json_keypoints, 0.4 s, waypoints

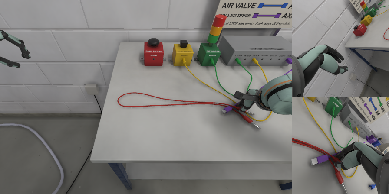R 500 -340 15, 2 4 -100, 85 -53 0, 8, tips 12 28 105, 18 48 106, 4 50 105. L 542 353 188, 27 -13 -95, -86 42 -30, 21, tips 12 -23 105, 18 -56 106, 3 -56 105. Base. Head 0 34. Camera 211 0 407, 66 0 -76, 0 -100 0
{"right": {"points": [496.6, -345.3, 134.6, 487.6, -333.1, 14.7, 511.6, -347.9, 14.7], "thumb": [12.0, 28.2, 104.7], "index": [18.0, 48.0, 105.9], "middle": [3.5, 49.9, 105.0]}, "left": {"points": [509.6, 368.7, 302.2, 524.1, 361.7, 181.6, 559.3, 344.6, 193.8], "thumb": [12.3, -22.7, 104.5], "index": [17.7, -56.4, 105.5], "middle": [3.4, -56.1, 105.2]}, "base": [0.0, 0.0, 0.000], "head": [0.000, 0.602]}

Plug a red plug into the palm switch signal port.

{"right": {"points": [496.4, -345.2, 133.2, 490.5, -334.8, 13.4, 507.5, -345.3, 13.3], "thumb": [13.5, 43.1, 99.9], "index": [17.1, 37.8, 101.9], "middle": [3.6, 46.1, 103.6]}, "left": {"points": [509.7, 368.5, 302.4, 524.0, 361.6, 181.7, 559.5, 344.3, 193.9], "thumb": [12.1, -23.0, 104.8]}, "head": [0.000, 0.600]}
